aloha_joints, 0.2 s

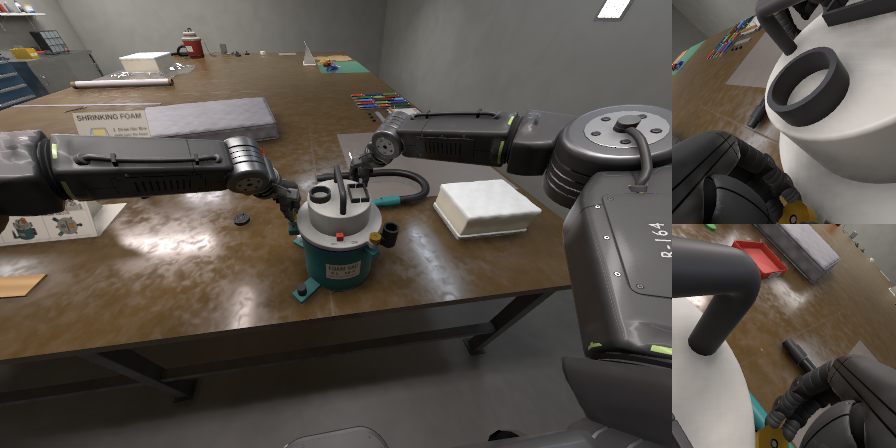R joints 113 33 -120 80 91 -45 35, 657 -152 213, 0 0 -100, 96 27 0, 16, tips 8 25 104, 21 53 105, 6 53 105, -8 35 48, -18 34 43. L joints 114 28 -115 101 78 -50 56, 565 38 212, 0 1 -100, -91 41 0, 15, tips 21 -25 104, 19 -54 106, 4 -52 105, -8 -35 48, -18 -35 44. Torso joints 752. Base. Head -8 43. Camera 137 -12 568, 72 -10 -68, -14 -99 0
[1.998, 0.496, -2.000, 1.755, 1.365, -0.867, 0.972, 0.19, 0.021, -0.025, 0.104, 0.019, -0.054, 0.106, 0.004, -0.052, 0.105, -0.008, -0.035, 0.048, -0.018, -0.035, 0.044, 1.967, 0.573, -2.087, 1.404, 1.592, -0.781, 0.615, 0.19, 0.008, 0.025, 0.104, 0.021, 0.053, 0.105, 0.006, 0.053, 0.105, -0.008, 0.035, 0.048, -0.018, 0.034, 0.043, 0.752, 0.000, 0.000, 0.000, -0.143, 0.750]

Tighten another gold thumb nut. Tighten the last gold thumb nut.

[1.938, 0.548, -1.941, 1.701, 1.549, -0.779, 0.530, 0.00, 0.009, -0.047, 0.095, 0.018, -0.041, 0.101, 0.005, -0.042, 0.101, -0.008, -0.035, 0.048, -0.018, -0.035, 0.043, 2.019, 0.511, -2.158, 1.439, 1.445, -0.868, 1.030, 0.00, 0.018, 0.048, 0.095, 0.018, 0.041, 0.101, 0.004, 0.042, 0.100, -0.009, 0.035, 0.047, -0.018, 0.034, 0.043, 0.752, 0.000, 0.000, 0.000, -0.142, 0.750]
